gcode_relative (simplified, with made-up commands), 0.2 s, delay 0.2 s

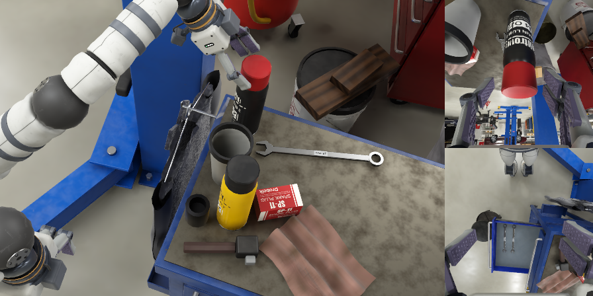R 281 0 1201, 0 0 -100, 0 100 0, 120. L 488 509 1180, 59 7 -81, -11 99 0, 77. Camera 523 -158 2023, -4 49 -87, 97 21 7

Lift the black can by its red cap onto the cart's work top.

T2 G91 G1 X-37.8 Y-5.0 Z9.7 A-0.3 B0.3 C0.0 S120.0
